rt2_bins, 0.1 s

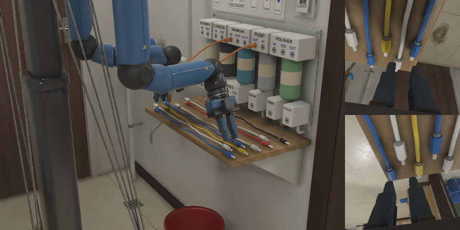R 381 -251 59, 0 -50 -87, 100 -1 1, 22. L 384 230 58, 1 49 -87, -100 2 0, 22. Base. Camera -399 -1253 590, 46 82 -34, 87 -50 -2

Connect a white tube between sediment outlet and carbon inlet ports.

0 126 131 127 128 128 129 196 126 131 127 128 128 128 195 128 128 128
